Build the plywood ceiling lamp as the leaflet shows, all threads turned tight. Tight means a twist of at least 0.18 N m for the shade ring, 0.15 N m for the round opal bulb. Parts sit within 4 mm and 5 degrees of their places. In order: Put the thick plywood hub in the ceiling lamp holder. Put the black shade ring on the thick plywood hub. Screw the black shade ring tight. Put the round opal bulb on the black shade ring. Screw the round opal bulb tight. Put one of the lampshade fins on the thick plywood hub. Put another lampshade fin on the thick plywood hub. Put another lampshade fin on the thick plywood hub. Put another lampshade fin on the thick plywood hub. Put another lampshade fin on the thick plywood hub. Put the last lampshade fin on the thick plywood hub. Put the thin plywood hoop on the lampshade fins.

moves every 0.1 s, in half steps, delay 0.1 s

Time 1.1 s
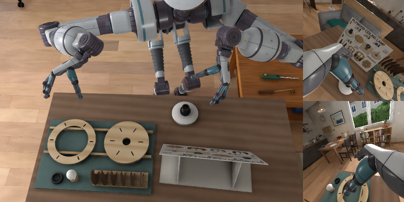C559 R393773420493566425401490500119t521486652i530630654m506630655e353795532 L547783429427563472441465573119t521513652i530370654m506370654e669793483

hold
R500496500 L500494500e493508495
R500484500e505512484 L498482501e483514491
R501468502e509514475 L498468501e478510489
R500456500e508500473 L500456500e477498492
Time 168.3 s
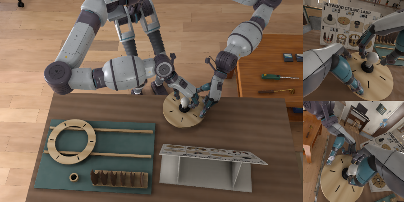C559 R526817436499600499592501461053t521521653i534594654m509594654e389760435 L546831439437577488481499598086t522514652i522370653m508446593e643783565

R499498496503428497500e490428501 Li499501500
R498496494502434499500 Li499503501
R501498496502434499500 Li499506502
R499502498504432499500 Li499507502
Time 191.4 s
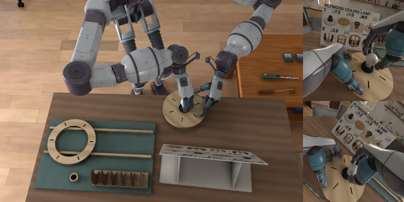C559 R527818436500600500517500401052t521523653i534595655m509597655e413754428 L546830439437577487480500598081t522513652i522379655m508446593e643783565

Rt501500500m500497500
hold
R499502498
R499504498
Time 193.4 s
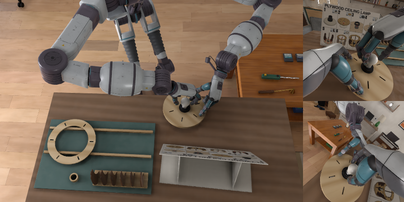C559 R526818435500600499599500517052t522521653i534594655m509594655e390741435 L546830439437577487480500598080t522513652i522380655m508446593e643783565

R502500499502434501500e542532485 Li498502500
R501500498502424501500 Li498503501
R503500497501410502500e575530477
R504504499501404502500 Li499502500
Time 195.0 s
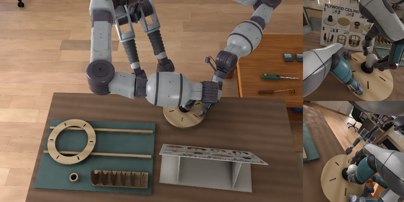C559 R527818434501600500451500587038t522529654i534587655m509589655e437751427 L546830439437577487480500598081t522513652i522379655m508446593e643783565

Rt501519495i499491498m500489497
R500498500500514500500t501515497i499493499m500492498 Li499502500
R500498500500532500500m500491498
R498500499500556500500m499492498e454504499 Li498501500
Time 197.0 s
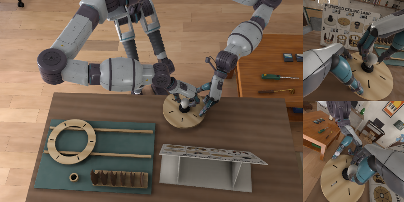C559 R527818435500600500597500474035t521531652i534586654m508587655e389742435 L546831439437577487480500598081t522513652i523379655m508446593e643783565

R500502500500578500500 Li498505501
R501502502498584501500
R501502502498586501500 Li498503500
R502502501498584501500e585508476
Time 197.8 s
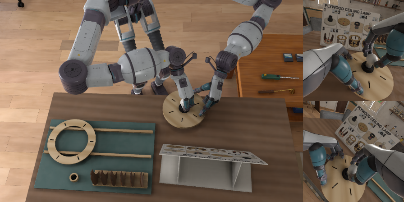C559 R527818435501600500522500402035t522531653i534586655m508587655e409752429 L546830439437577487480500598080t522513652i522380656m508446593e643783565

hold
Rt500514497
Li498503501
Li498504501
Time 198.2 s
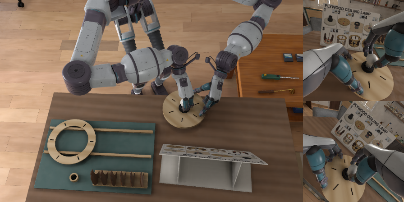C559 R527818435501600500517499401035t522531653i534586655m508587655e412753428 L546830439437577487480500598080t522513652i522380655m508446593e643783565

Li498503500
Li498501500
Li498500499
Rt500507499i499496499m500495499 Li498501500
Rt500499500i500499500m500499500 Li498500499
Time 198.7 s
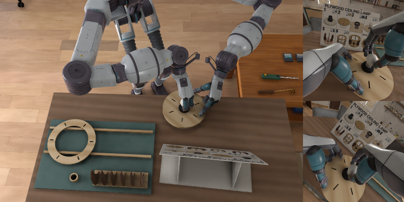C559 R527818435500600499517499401037t522530653i534587655m508588655e413753428 L546830439437577487480500598080t522513652i522380655m508446593e643783565

Ri500501500m500501500
Li498502500
Rt500499500i500501500m500501500 Li498504501
Ri500501500m500501500 Li498505502
Rt500495500i500505500m500505500
Rt500493500i499507499m500507499 Li498502500
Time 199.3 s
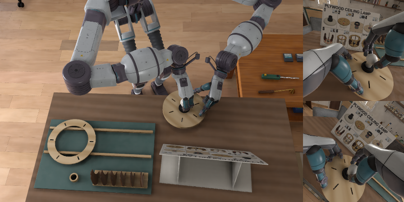C559 R527818435500600500517500401040t522529653i534589655m508590655e413753428 L546830439437577487480500598080t522513652i522380656m508446593e643783565

Rm501505499 Li498500499
Ri500502500m501501500 Li498497498
Li498494498
Rm500499500 Li498492497
Li498490496
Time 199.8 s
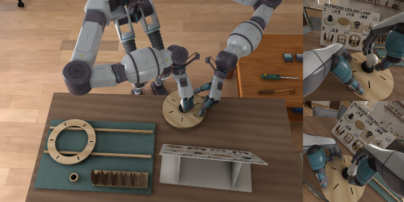C559 R527819436500600500517500401052t522522653i534594655m509595655e413753428 L546831439437577488481500598080t522513652i522382656m508446593e643783565

R500502500 Li498489496
Li497488496
R498504499 Li498488495
R498502499500490500500 Li498489496
R498502501500472500500e466490506
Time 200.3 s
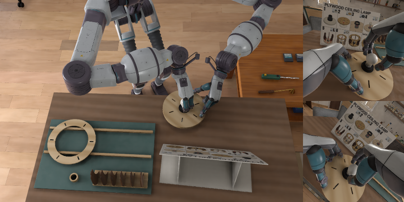C559 R527819436500600500517500401052t522522653i534594655m509595654e412753428 L546831439437577488480499598085t522513652i521372653m508446593e643783565

R499500498500450500500 Lt499501500i499494497
R497498497500428500500e420488520
R497498497502414499500 Li500499499
R498498499502412499500e420486524
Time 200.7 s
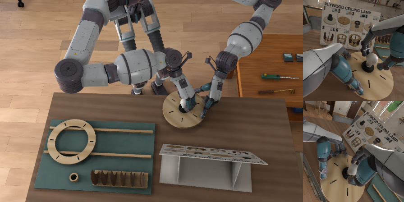C559 R526819435499600499557500418052t522522653i534594655m509595654e398750432 L546831439437577488480499598087t522514652i520368652m508446593e643783565

R498500499501416498500 Li500498499
R499498496501424498500e459476517 Li500498499
R499500496503432497500e478466511 Li500499499
R501498496503436497500 Lt499499500
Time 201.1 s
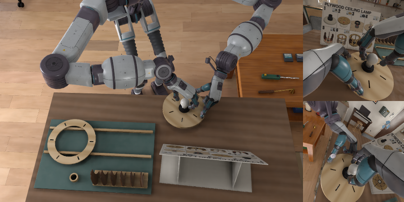C559 R526819435499600499593501464052t522522653i534594655m509595654e389745435 L546831439437577488480499598087t522514652i521369652m508446593e643783565

R501498496502438499500
R501498496502438499500 Li500498499
R501500498502438499500e515504493
R501500498502436499500
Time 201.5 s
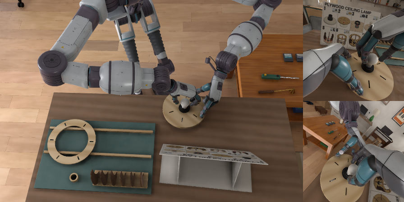C559 R526819435500600499600500510052t522522653i534594655m509595654e390745435 L546831439437577488480499598085t521514651i521371653m508446593e643783565

R504498499502434499500e538524486 Li500497499
R502500499502430501500
R501500498502418501500e567530480
R504502499502408501500
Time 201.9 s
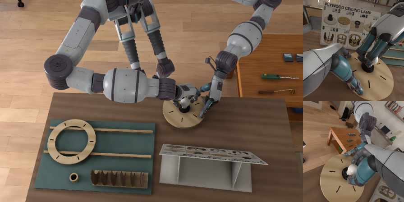C559 R526819435501600499586500551052t522522653i534594655m509595654e396749432 L546831439437577488480499598085t521514652i522370653m508446593e643783565

R506498498501402502500e596520477
R504500501501400504500 Lt500500499
R504498501501402504500e610500483 Lt500501498
R504500501499404504500 Lt499503498
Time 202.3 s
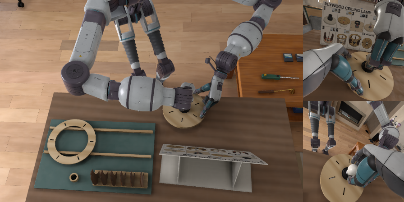C559 R527819434502600500524499597052t522522653i534594655m509595654e419754427 L546831439437577488480499598086t521514651i522370653m508446593e643783565

R504498499499412502500e596488494 Lt499507498
R504500501499422504500t500501500i500498500m500498500 Lt500500501
R502498501499440502500t500505500i500494500m500495500 Lt501498502i499499500
R501500502499458502500t500508500i500491500m500491500
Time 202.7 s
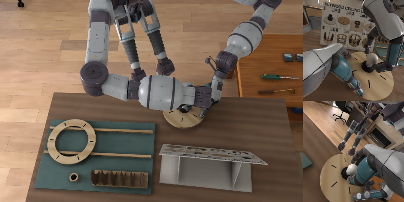C559 R527818434502600501469500595051t522522653i534594655m509594654e432753427 L546831439437577488480499598090t521518650i522370653m508446593e643783565

R500498500499478502500t500510500i500490500m500489500
R502498499499492502500t500508500i500495500m500495500 Lt500498501i499501500
Rt500497500i499501500m500499500
Rt500509498i499493498m500496498
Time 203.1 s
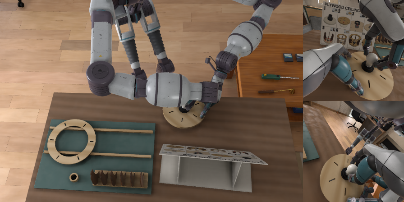C559 R527818435501600500451500587037t522529653i534587655m509585655e437753427 L546831439437577488480499598087t522515652i522368652m508446593e643783565

R500500500t501519495i498487497m499490496 Lt499499500i499502501
R500498500500506500500t502528492i498483496m499486495e496492499
R499498498500524500500e483494499 Li499503501
R499498498500546500500t503528493i498484496m500487496
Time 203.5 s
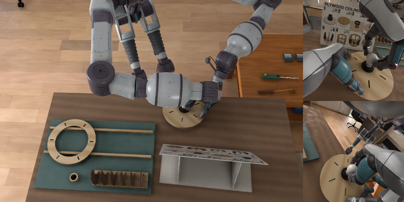C559 R527818435500600500452500588034t521530653i534586655m509584654e437752427 L546831439437577488480499598086t522514652i522369652m508446593e643783565

R499500498500570500500e442506501 Li498503501
R498500499499588498500
R496500499499600498500t503525493i498485496m499488496e400504507 Lt499499501
R494502500501606498500t502523493i498486496m499489496e389498513
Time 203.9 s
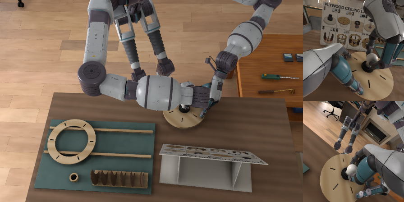C559 R527818434499600499507501600034t521530653i534585655m509584654e421753427 L546831439437577488480499598086t522514652i521370653m508446593e643783565

R494502500501608498500t503522495i498487497m500490497
R494502500501606496500t503521495i498488497m500491497e390486523 Lt498499500
R494502502501594496500t504520495
R494502502501584496500e427470522 Li499502500
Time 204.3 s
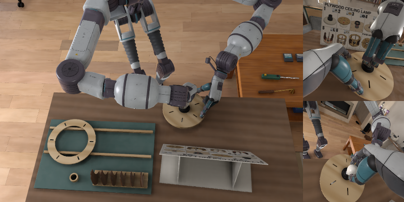C559 R527818434499600499575501566034t520530653i534585655m509584654e400750431 L546831439437577488480499598085t521513652i521371653m508446593e643783565

R496502501501576498500
R497502503499568498500
R497502503499560498500e466464512 Lt499500500i499498499
R497502503499558498500t504521495 Li499497499e501500498
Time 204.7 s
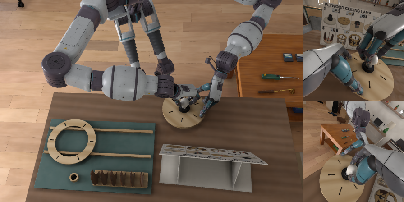C559 R527818434499600500597501523034t521530653i534585655m509584654e392744434 L546831439437577488480499598083t521513652i521374654m508446593e643782565

R497502503499558498500e481500508 Lt500499500i500496499
R497502505499560498500e485542505 Li499496499
R499502502499562498500e490566501 Li499496499
R501502502498564499500e504584499
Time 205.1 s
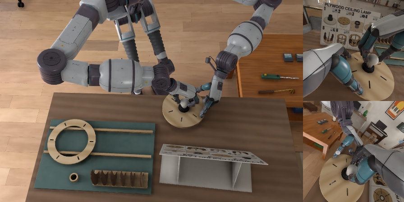C559 R526818435500600501598500480034t521530653i534585655m509584654e388744435 L546831439437577488480499598085t521514652i522372653m508446593e643782565

R501502504498572501500e521582494 Lt501499500i499497499
R501502504498582501500
R503502503498578499500
R502502501498568499500 Lt501497501
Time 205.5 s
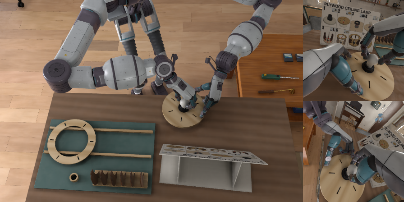C559 R526819435500600501574501433034t519530653i534585655m509584654e392758434 L546831439437577489481499598087t521514651i522369652m508446593e643782565

R502500501498548501500t508521495 Lt501494501i498501500
R502500501499530502500
R500500500499518502500t513520495m499489496 Lt502494501
Re513494496 Li499502500
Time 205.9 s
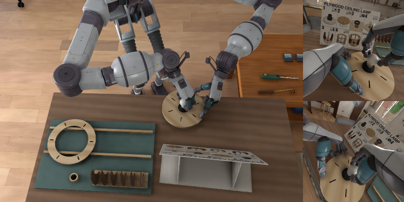C559 R526819435501600501546500411034t514530652i534584655m509585654e401761431 L546831439437577489481498598086t521513651i521368652m508446593e643782564

Rt515520496i498491498 Li499502501
hold
Rt517521496 Lt504496502i500502501
Lt504496501
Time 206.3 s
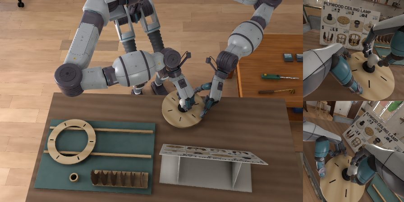C559 R526819435500600500543500410034t514530652i534583655m509585654e402761431 L546831439437577490482498598084t520512651i521369652m508446593e643781564

Li500503500
Rt517521495
Lt504496501
Li499504502
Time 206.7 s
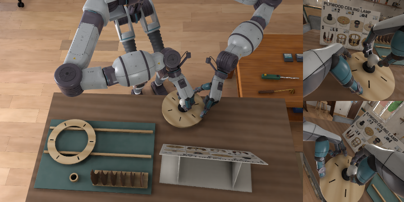C559 R526819435500600500543500410034t516529653i534584655m508584654e402760431 L546831439437577490481498598084t521512651i522369652m508446593e643781564

Li500509503
R504502501t515520495i497490497m500492497 Lt505496501
hold
Li500509502
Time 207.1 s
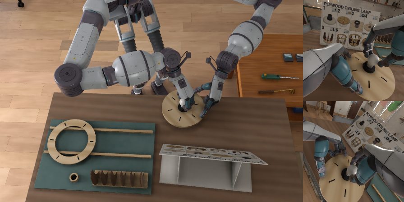C559 R526819435500600500543500410034t517529653i534584655m508583654e402760431 L547831439437577489481498598084t521512651i522371653m508446593e643781564

Rt512524494i498489497m500494499 Lt500502500i500511503
Rt508526493i498486496 Lt497504500i499511503
Rt504513497i499493498m500497499 L498500501t497505500i499511503
Rt499500500i500499500m500500499 L498492501i498509502
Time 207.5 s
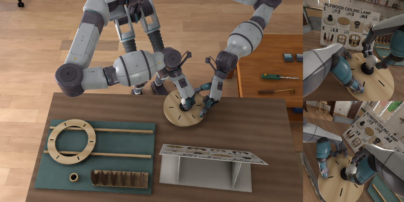C559 R527818436500600500543500410033t525529653i534585655m509580653e403761431 L546831439437577488480500598081t523513652i523377655m508446593e643782565

Rt499499500i500501500m500501499 L500490500t499500500
Rt499499500m500502500 L499492498
Ri500501500 Lt499500500i500490498
Rt499500500i500501500m500502500 Li500487497
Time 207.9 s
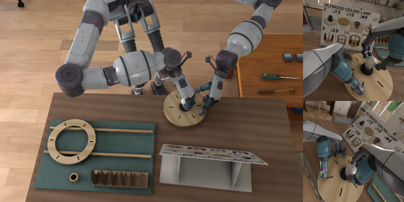C559 R526819436500600500542500409038t524526653i534587655m509581653e403761431 L546829439437577488480499598078t522513652i521384656m508446593e643782564

Rt499496500i499505500m500506500 Li501488497
Rt498493500i500507500m500510501
Rt497493500i500506500m500510502 Li500498499
Rt498498500
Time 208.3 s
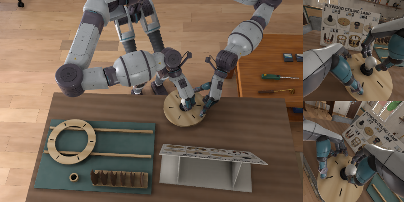C559 R526819435500600500542500409049t523521653i534592655m509589653e403761431 L546829439437577489480499598085t521514652i522371653m508446593e643781564

Rt499501500m500503501
hold
Rt500502500
hold
Rm500501500
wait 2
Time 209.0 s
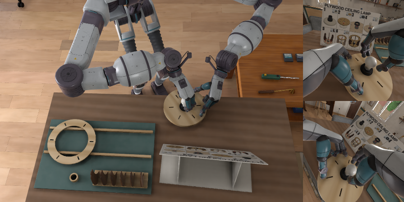C559 R526819435500600500542500409052t522522653i534594655m509594655e403761431 L546829439437577489480499598083t521514652i522375654m508446593e643781564

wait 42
R500478500 L502484501
R499454498500498500500t499502500i500498500m500498500 L506470505
R494432495498494501500t499505500i500494500m500495500e492462500 L522464516499502496500
R488424489499488502500t500508500i500491500m500491500e482452503 L540466530499504490500
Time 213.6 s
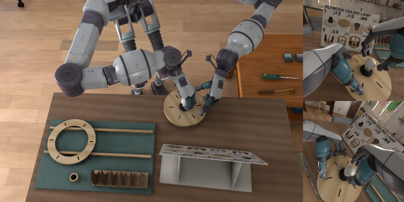C559 R526814435500600500543500410051t522522653i534594655m509594655e403759431 L546826439437577488480498598083t521514652i522375654m508446593e644780565

R470430469498482507500t500510500i500489500m500489500e451456511 L562462546497506484500
R450444446498476507500t500511500i500489500m500489500e430466523 L574460557497510478500
R433462431496472507500t500510500i500494500m500493500e412476533 L577458562496512474500
R427472424496470507500t500503500i500494500m500495500e411486537 L574458565494512475500
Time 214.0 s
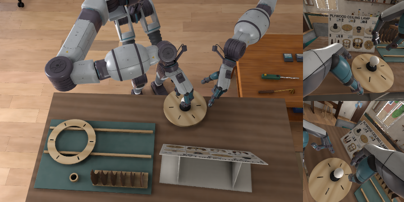C559 R520800429496600498554500416029t522533653i534582655m509582655e393750433 L559818449446583489485503599083t521514652i522375654m508446593e648771577

R426480422496472507500t500503500m500496500e412492539 L575460567494512475500
R426484420495472506500i500498499m500498499e420496541 L575460569494512475500
R427486420495472506500t500509498i499496498m500496498e431494540 L576460571492512475500
R429486419494472506500t500502500i500499500m500499500 L575462573492512475500
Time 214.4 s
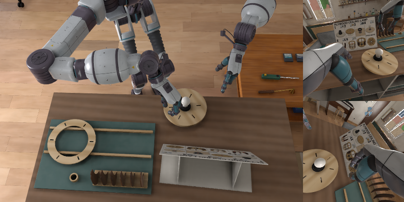C559 R502795410492599493573501432018t522538653i534576654m509576654e371747444 L578809465464593488495511599083t521514652i522375654m508446593e649758603

R431484417494472506500t500503499i500499500m500499500 L573460574491512476500
R431492417494470506500t501506498i500497499m500497499 L571466575491512476500
R436486413493470504500t500499500i500501500m500501500 L571462575491512476500
R439486410491472505500 L571464577491510476500e461472612
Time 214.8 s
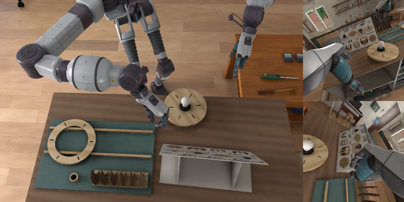C559 R489792394490599486585501447011t522543652i534574654m509575654e364747449 L592802479478596484505518598083t521514652i522375654m508446593e646751620

R444488406491472505500t499495502e491496505 L570464579489510476500e456476616
R452490404491472505500 L569468582487512479500e445474615
R462490401490472503500 L569468582485512479500e438472611
R471500398490470503500 L566474578487510479500e437480601
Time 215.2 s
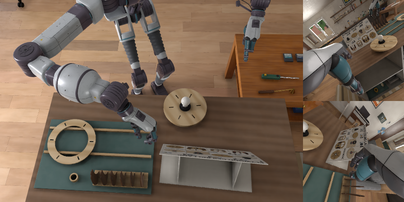C559 R476789371491597477595501468015t521540653i534576654m509576654e363748449 L609793498496597474518526595083t521514652i522375654m508446593e632744651

R483508396490470503500 L559480570488508481500e440490583
R497520401490472503500 L549488558489508485500
R506534417492476502500 L536496543492506488500
R511540440492482502500 L526502530496504493500
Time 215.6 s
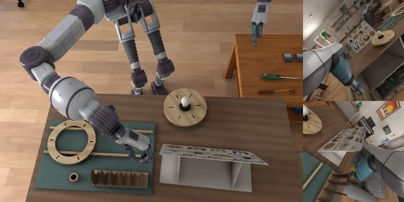C559 R473790351495595471599501487016t521540653i534576654m509576654e370749444 L620789510506594466527531591083t521514652i522375654m508446593e623742664

R510540465492486502500 L513500515
R506532486494490502500
R503518495 L500500500
hold
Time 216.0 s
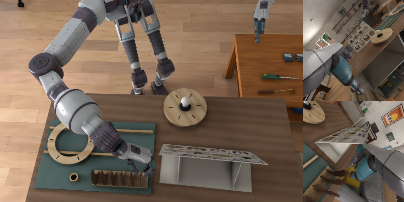C559 R474798342497594467600502498016t521540653i534576654m509576654e377754441 L624789514508593464530532590083t521514652i522375654m508446593e619743669

R500500500 L500500500499500498500
hold
L500500500500500500500
hold
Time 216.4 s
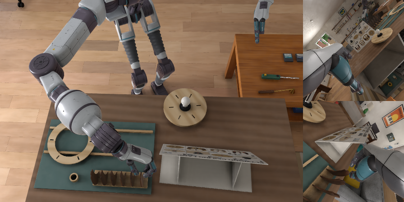C559 R475799342497594466600502499016t521540653i534576654m509576654e377754441 L624789514509593464530532590083t521514652i522375654m508446593e619743669

hold
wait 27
R498514501500498500500
R496530501501498498500
R496540501
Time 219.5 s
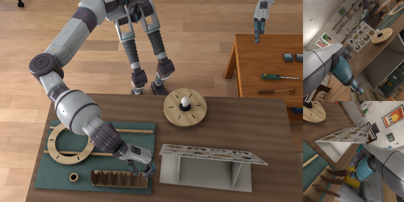C559 R474800342497594466600502499016t521540653i534576654m509576654e377755441 L624789514509593464530532590083t521514652i522375654m508446593e619743669

R498540499e495506504
R500536500e500508500
R500528500e500508500
R501516502e500506500
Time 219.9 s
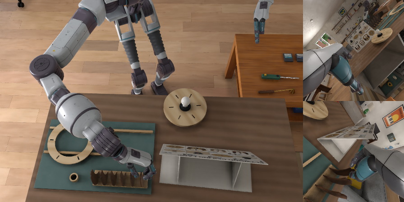C559 R474809342499594467600501500016t521540653i534576654m509576654e376758441 L624789514509593464530532590083t521514652i522375654m508446593e619743669

hold
hold
Rt500503500m500499501
Rt500506500i500496501m500496501
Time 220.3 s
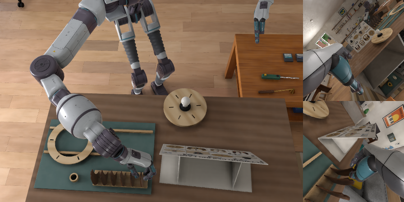C559 R474810342499594467600501500015t521540653i534576654m509576654e376758441 L624789514509593464530532590083t521514652i522375654m508446593e619743669

R502500499t500506500i500496500
Rt500506500i500495500m500494500
Rt500505500i500494500m500494500
Rt500505500i500495500m500494500
